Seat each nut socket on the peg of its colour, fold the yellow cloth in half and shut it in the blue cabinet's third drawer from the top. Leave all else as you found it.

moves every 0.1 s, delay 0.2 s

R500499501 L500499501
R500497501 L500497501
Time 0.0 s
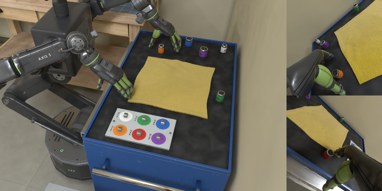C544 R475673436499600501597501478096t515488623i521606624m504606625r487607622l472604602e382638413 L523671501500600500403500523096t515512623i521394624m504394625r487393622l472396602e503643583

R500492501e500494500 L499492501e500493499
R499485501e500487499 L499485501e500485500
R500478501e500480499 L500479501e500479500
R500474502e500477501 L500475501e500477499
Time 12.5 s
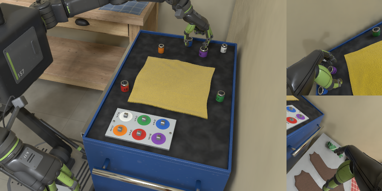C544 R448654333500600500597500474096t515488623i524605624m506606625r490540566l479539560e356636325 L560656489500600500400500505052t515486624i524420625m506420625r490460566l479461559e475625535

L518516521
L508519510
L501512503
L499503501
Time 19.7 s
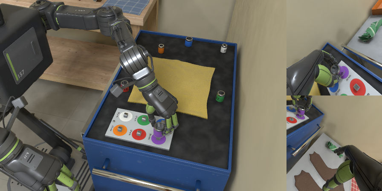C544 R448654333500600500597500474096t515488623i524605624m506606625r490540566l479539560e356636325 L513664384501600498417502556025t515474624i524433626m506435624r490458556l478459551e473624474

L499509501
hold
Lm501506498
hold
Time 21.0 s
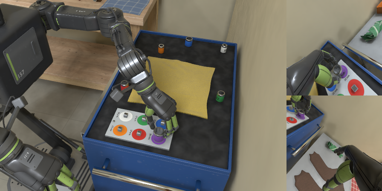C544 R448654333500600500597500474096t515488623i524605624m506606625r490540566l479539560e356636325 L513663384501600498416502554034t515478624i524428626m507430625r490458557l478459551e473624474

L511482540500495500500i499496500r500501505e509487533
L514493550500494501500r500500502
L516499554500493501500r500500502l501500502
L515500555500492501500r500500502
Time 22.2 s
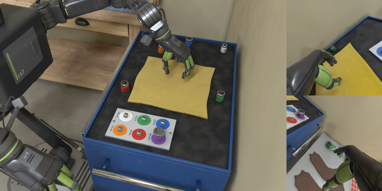C544 R448653333500600500597500474096t515488623i524605624m506606625r490540566l479539560e356636325 L532655448501600498403502525044t515483624i523423626m507424625r490460566l478461560e478620524

L515499554500493501500
L515499554500492500500e489503530
L515499554501492500500e489501526
L515499554501493500500e489502524
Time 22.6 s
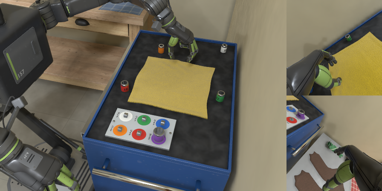C544 R448654333500600500597500474096t515488623i524605624m506606625r490540566l479539560e356636325 L539655471501600499401501514044t515483624i523423626m507424625r490460566l478461560e474622537

L515499554500493500500e489504523
L515499555500492500500e489503521
L515499554500492500500e490504518
L515499554501492500500e490502515
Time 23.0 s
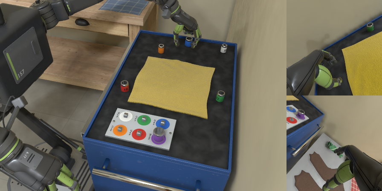C544 R448653333500600500597500474096t515488623i524605624m506606625r490540566l479539560e356636325 L545655491500600499400500505044t515483624i523423626m507424625r490460566l478461560e469624547

L514501552501493500500
L512504546500493500500
L508512531500495500500
L504518515
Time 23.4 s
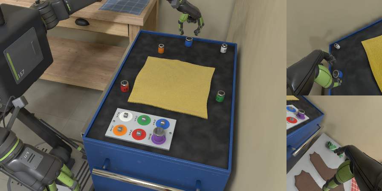C544 R448653333500600500597500474096t515488623i524605624m506606625r490540566l479539560e356637325 L552656512500600499400500494044t515483624i523423626m507424625r490460566l478461560e465625553

L501513505
hold
hold
hold
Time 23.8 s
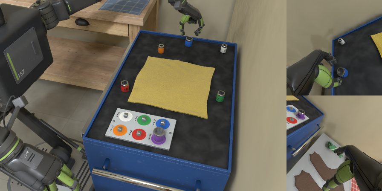C544 R448653333500600500597500474096t515488623i524605624m506606625r490540566l479539560e356637325 L553662516500600500400500492044t515483624i523423626m507424625r490460566l478461560e464627555

hold
hold
L499499499
hold
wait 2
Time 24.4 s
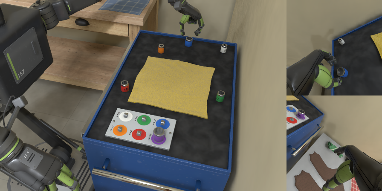C544 R448653333500600500597500474096t515488623i524605624m506606625r490540566l479539560e356637325 L553661516500600500400500492044t515483624i523423626m507424625r490460566l478461560e465627555

L499508499
L498517498t500495500i500506500m500504501
L498521499
L499517500i500506500m500505500
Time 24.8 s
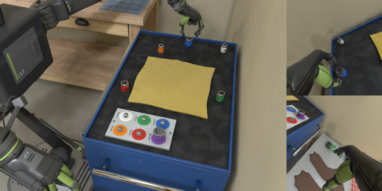C544 R448653333500600500597500474096t515488623i524605624m506606625r490540566l479539560e356637325 L553665515500600500400500492042t515482624i523425626m507425625r490460566l478461560e464629555

L499510501t499496500i500506500m500506500
Lt499496500i500506500m500506500
Lt500496500i500506500m500505500
Lt500496500m500506500
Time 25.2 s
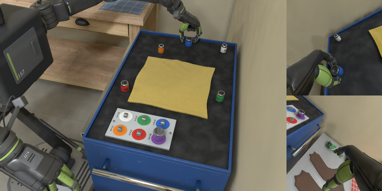C544 R448653333500600500597500474096t515488623i524605624m506606625r490540566l479539560e356637325 L553670515500600500400500492028t515476624i523433626m507433626r490460566l478461560e464631555

L499499500t500501500i500501500m500506500
Lt500498499i500503499m500501499
Lt501490498i499507498m499503498r500500499l500500499
Lt502482496i499509497m499505497r500500497l501500497
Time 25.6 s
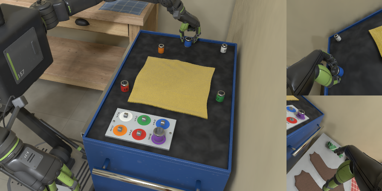C544 R448653333500600500597500474096t515488623i524605624m506606625r490540566l479539560e356637325 L553670515500600500400500492026t515477625i524435626m507436626r490460566l478461560e464631555

L499498500t502480495i499510497m499507497
L499495500i499511497r500500497l501499497
L499485500r500500497
L499474500t503482495i498512497m500507498l500500498
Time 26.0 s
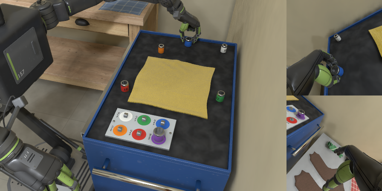C544 R448653333500600500597500474096t515488623i524605624m506606625r490540566l479539560e356637325 L553670515500600500400500492022t514474624i525435626m506437625r490460563l479461556e464631555

L498462496t503481495r500500497l500500498e504484493
L496458489t503480494i497513496m500507497l500500498e505481490
L491469472500501500500r500499497l500499498
L486486457500502500500l500499498
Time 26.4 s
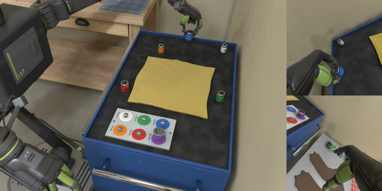C544 R448653333500600500597500474096t515488623i524605624m506606625r490540566l479539560e356636325 L552654512500600500400500492022t514474624i524435626m506437625r491460559l479460553e465625553

L484495449500503500500r499499498
L484498449500503500500
L484499449500503500500r499499499l500499499e511494479
L483499449500502500500e511492476
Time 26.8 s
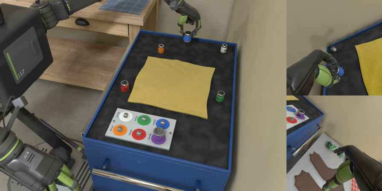C544 R448654333500600500597500474096t515488623i524605624m506606625r490540566l479539560e356636325 L546653493500600500400500496022t514473624i524435626m506437625r490459557l479459552e469623546

L483498449500502500500e511493474
L484499449500503500500r500499499e512494470
L484498449500503500500e510494470
L484499450500503500500e510495467
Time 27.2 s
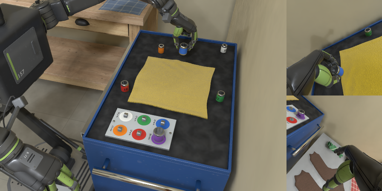C544 R448653333500600500597500474096t515488623i524605624m506606625r490540566l479539560e356636325 L539653468500600500400500500022t514473624i524435626m506437625r490458556l478458551e474620535

L484498450e509495464
L484499450499502500500e508497462
L484499450499503500500e505495462
L484499451500503500500
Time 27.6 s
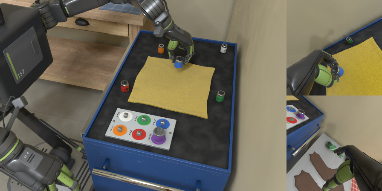C544 R448654333500600500597500474096t515488623i524605624m506606625r490540566l479539560e356636325 L533653449500600500400500503022t514473624i524435626m506437625r490457556l478458551e478618520

L484498450500502500500
L483498450499502500500
L484498450499503500500
L484499451500503500500
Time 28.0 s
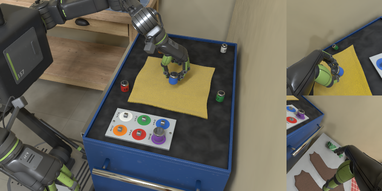C544 R448654333500600500597500474096t515488623i524605624m506606625r490540566l479539560e356636325 L525653424500600500400500507022t514473624i524435626m506437625r490457556l478458551e478616502

L484499451500503499500t504481494i498514495e490497452
L484500453e487497454
L487506462499502499500
L491516474
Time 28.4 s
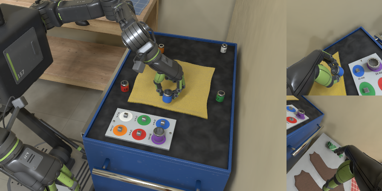C544 R448654333500600500597500474096t515488623i524605624m506606625r490540566l479539560e356636325 L519653405500600500401500510022t514474624i524436626m506438625r490457556l478458551e474616483

L496522489
L498521498
L499513502
hold
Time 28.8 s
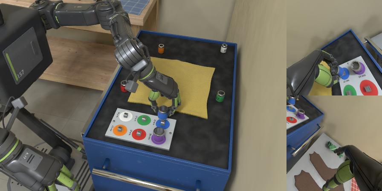C544 R448654333500600500597500474096t515488623i524605624m506606625r490540566l479539560e356636325 L517662398500600500401500511022t515474624i525436626m506438625r490457556l478458551e473620477

L499499501
hold
L499499501500499500500
L499501503499494499500
